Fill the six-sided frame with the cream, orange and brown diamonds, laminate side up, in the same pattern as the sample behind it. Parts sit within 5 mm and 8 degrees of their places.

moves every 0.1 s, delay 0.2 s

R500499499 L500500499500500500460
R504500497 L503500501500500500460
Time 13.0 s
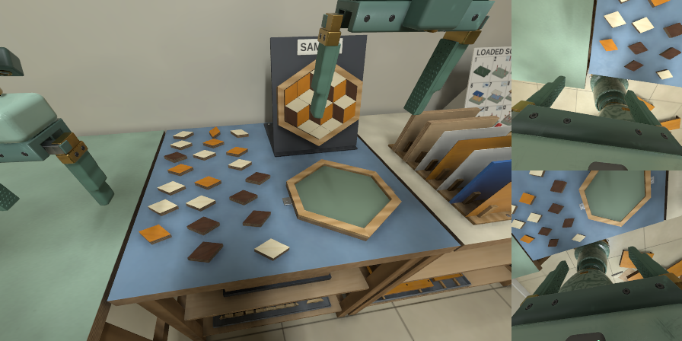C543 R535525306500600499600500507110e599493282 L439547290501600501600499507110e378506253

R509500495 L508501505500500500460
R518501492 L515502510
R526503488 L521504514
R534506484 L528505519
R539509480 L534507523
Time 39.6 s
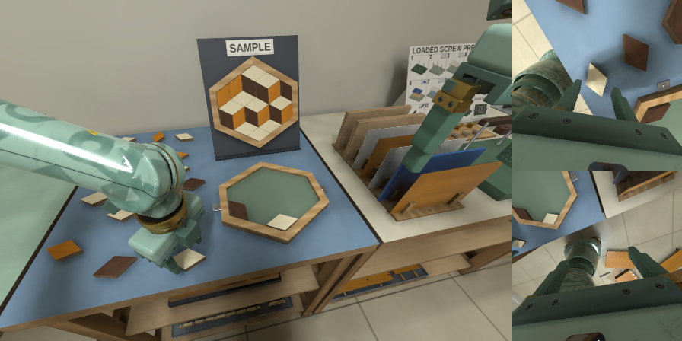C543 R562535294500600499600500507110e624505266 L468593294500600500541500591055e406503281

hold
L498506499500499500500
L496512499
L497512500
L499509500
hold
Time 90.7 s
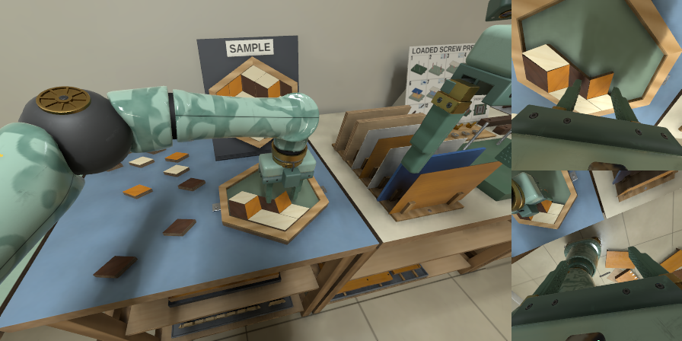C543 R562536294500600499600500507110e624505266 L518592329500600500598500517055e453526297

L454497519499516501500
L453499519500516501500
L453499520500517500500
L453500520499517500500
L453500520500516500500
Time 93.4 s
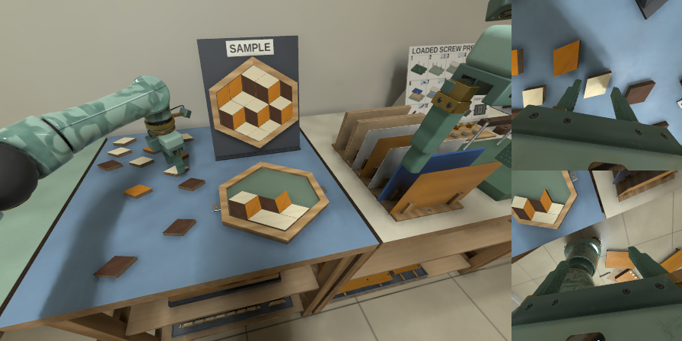C543 R562536294500600499600500507110e624505266 L442597362500600500572500431055e416541294

hold
hold
L500499500500500500460
L500499500500500500460
L500499499500500500460
L500500499500500500490
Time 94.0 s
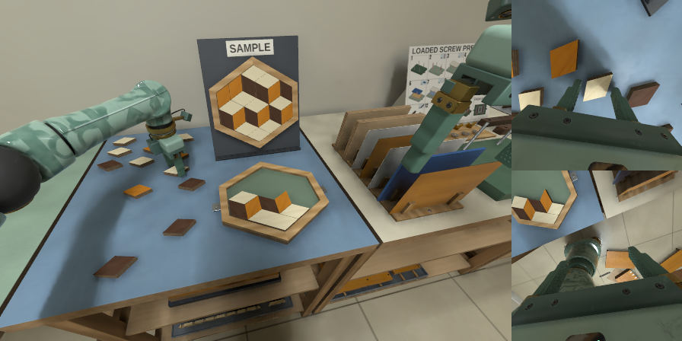C543 R562536294500600499600500507110e624505266 L442599362500600500572500431039e416542294

L500498499500500500490
L502493499500500500490
L504486499
L511479496
L521475492
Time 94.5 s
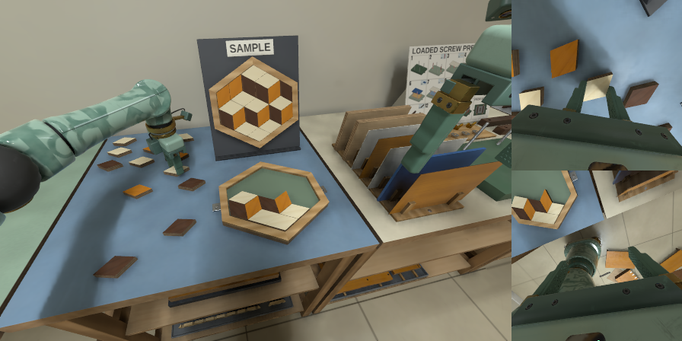C543 R562536294500600499600500507110e624505266 L442597362500600500572500431037e416540294

L534479487500501500500e505484502
L545487483
L550494482500502499500
L551497481
L552499481499502500500
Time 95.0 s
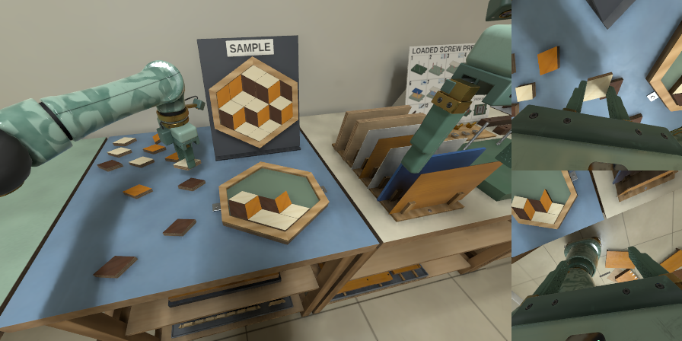C543 R562536294500600499600500507110e624505266 L457587357499600501572501430037e418534295

L551500481
L551500481500502500500
L551499481
L551499482501501499500
L550499482500502499500
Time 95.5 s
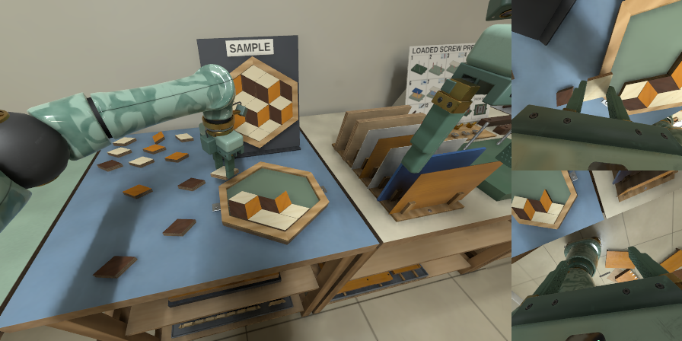C543 R562536294500600499600500507110e624505266 L485587346499600500569500428037e431532298

L543501484
L536503486
L525505490
L515505494501501500500
L507504497
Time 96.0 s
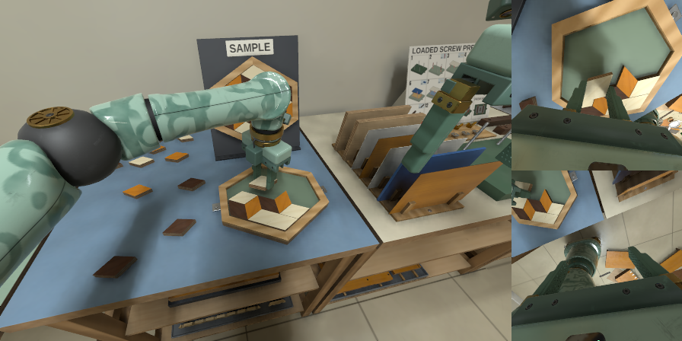C543 R562536294500600499600500507110e624505266 L510588337500600499568500426037e449532298

L503502499
hold
hold
hold
hold
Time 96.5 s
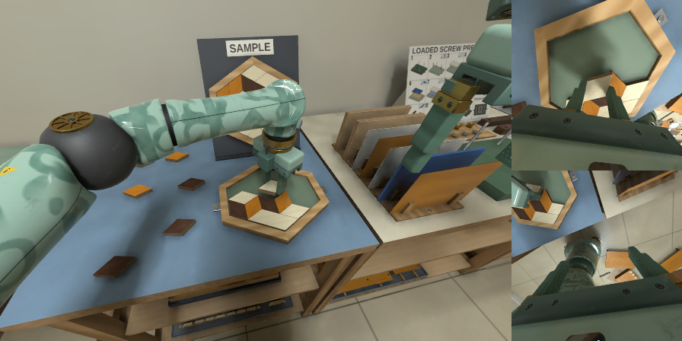C543 R562536294500600499600500507110e624505266 L514590336500600500567500426037e452533298

hold
L499503499
L498507499500501500500
L498508500
L499507500
L500506499
L501505498
L501503496
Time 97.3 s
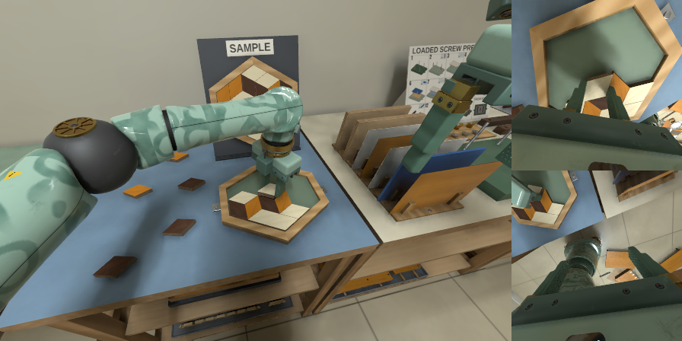C543 R562536294500600499600500507110e624505266 L513593336500600500566500425037e452535298

L501500495
L500499497
L500500499
hold
hold
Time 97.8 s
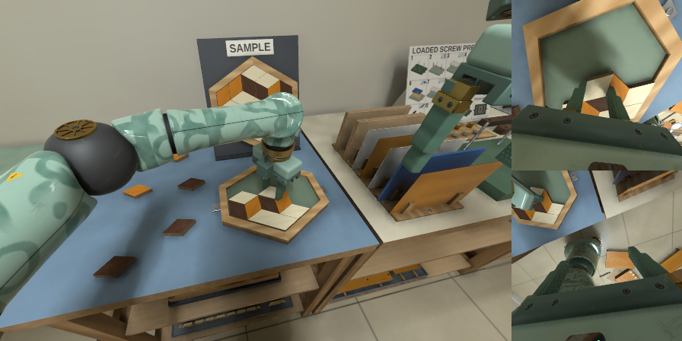C543 R562536294500600499600500507110e624505266 L514595335500600501566501425037e451536298

hold
L500499499500500500518
hold
hold
hold
L498497499
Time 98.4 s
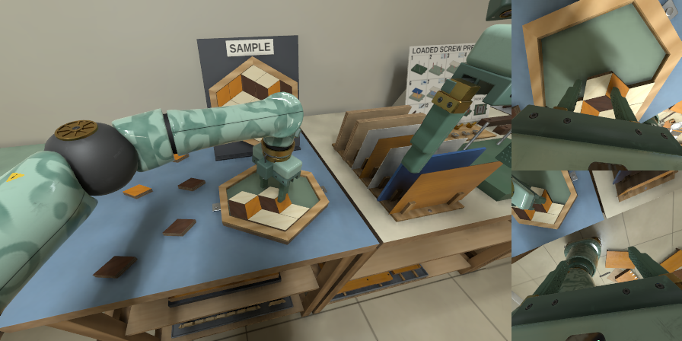C543 R562536294500600499600500507110e624505266 L514594335500600500566500425055e451536298

L495491497
L487487493500499500500
L477487487500498500500
L467490481499496500500
L458493477499495500500
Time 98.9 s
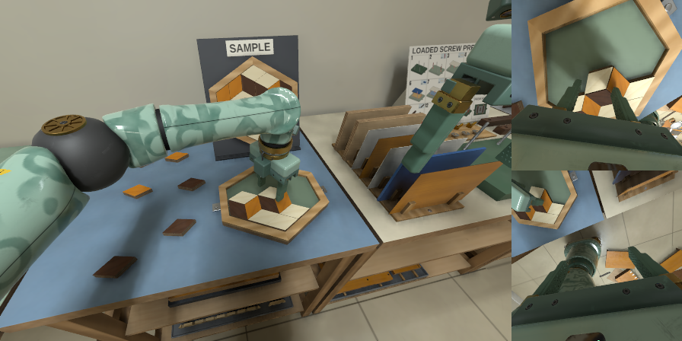C543 R562536294500600499600500507110e624505266 L510591333500600501567501426055e444533299

L453497474499495500500
L451499473499495500500
L451500472499495500500
L450500472499495500500
L451499473499495500500
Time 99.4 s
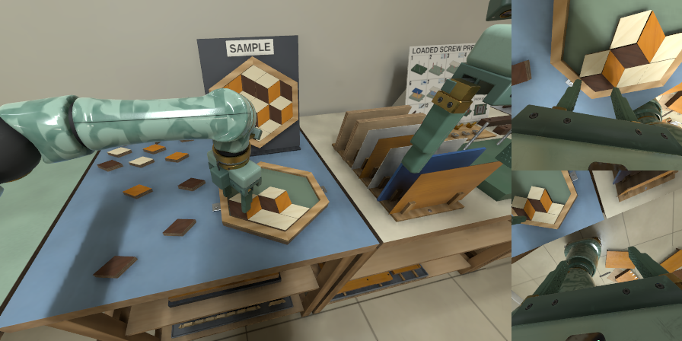C543 R562536294500600499600500507110e624505266 L486588320500600501573500432055e415529293

L452499473499495501500
L451500473499495501500
L451500473499495500500
L451500472499495500500
L451500472499495501500
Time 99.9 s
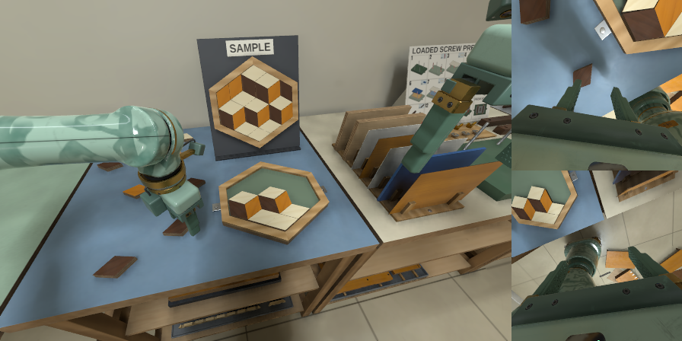C543 R562536294500600499600500507110e624505266 L460589306501600501579500439055e389528277

L455502475499495501500
L462506479499496501500
L472509484499497501500
L482510490
L491508494500499500500
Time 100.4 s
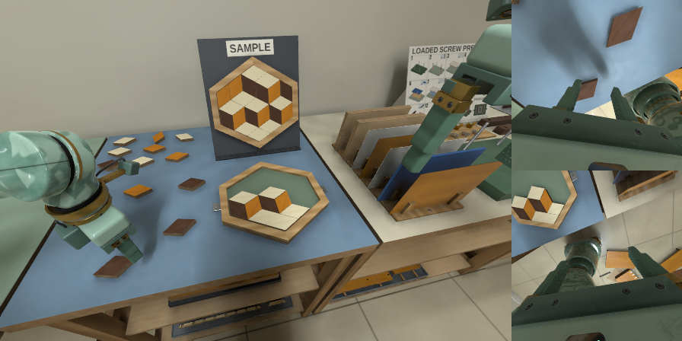C543 R562536294500600499600500507110e624505266 L436590293500600500584500446055e373531256

L496505498
L499502499
hold
hold
hold
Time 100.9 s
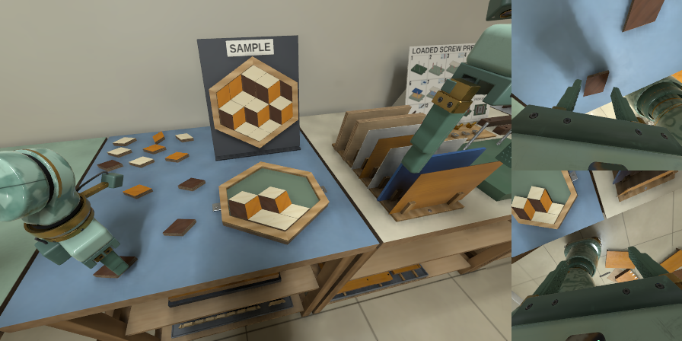C543 R562536294500600499600500507110e624505266 L433594291500600500585500447055e371533253

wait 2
L498505499
L496510498500501500500
L497511497
L499509499
L500505499
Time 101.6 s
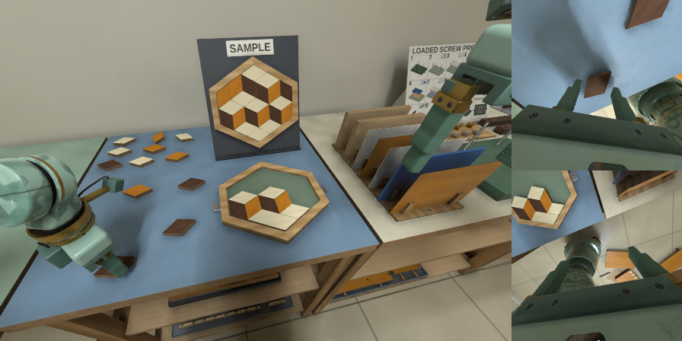C543 R562536294500600499600500507110e624505266 L432597291500600500585500447055e371534252

hold
hold
hold
L501499500500500500460
L500499500500500500460
L500500500500500500460
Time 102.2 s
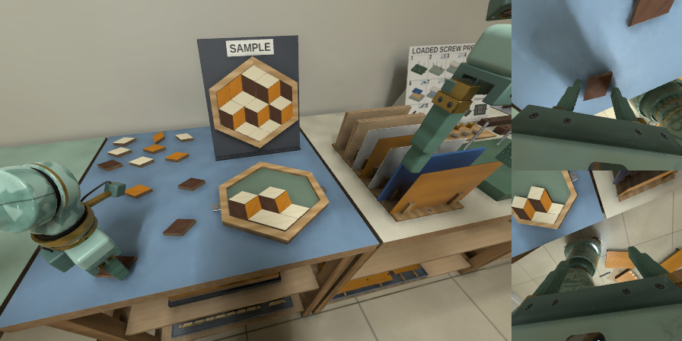C543 R562536294500600499600500507110e624505266 L432598290500600500584500446055e371535252

L500500499500500500490
L501496500500500500490
L501489500500499500490
L506481502500497500500
L513475505500493500500
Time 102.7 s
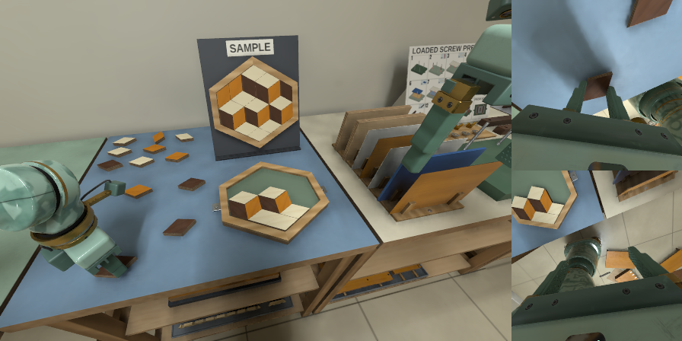C543 R562536294500600499600500507110e624505266 L432596291500600500585500447037e371534252

L522476509500489500500
L530484513500484501500
L535492514500482500500
L535497515501481500500
L535499515501481500500
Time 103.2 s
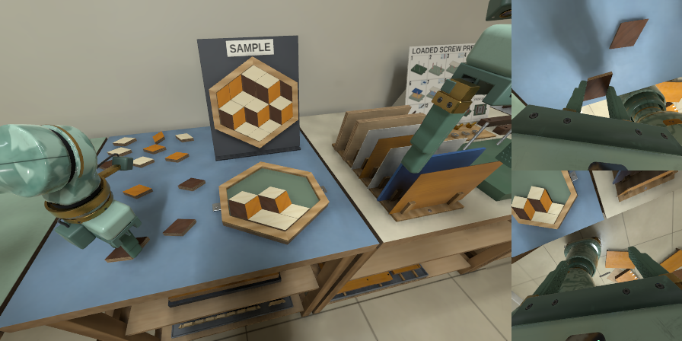C543 R562536294500600499600500507110e624505266 L445587296500600500595500468037e379526266

L536499514501481499500
L536500514501481499500
L535500515501481500500
L535500515501481500500
L536499515501481499500
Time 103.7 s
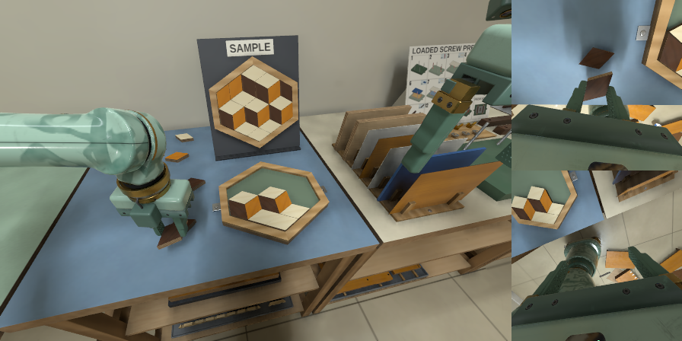C543 R562536294500600499600500507110e624505266 L464587304499600500600501504037e397521282

L536499515501481499500
L536500515501482500500
L536500515501481500500
L535500514501481499500
L535500515501481499500
